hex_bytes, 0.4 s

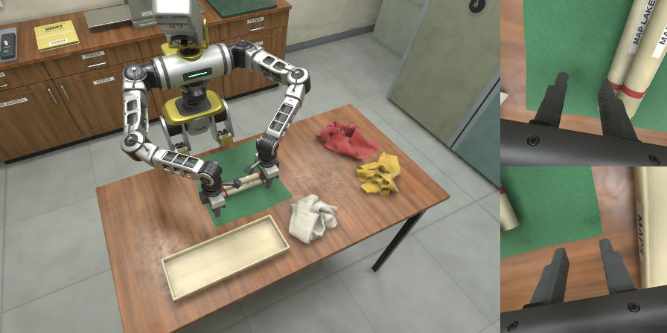R -121 965 617, 0 100 0, 42 0 -91, 34. L 66 981 756, 0 100 0, -42 0 91, 33. Base. Camera 1845, 0 76 65, 100 -1 0

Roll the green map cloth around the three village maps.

88683892A800800800AFD5945FF88C800800800B25800800800
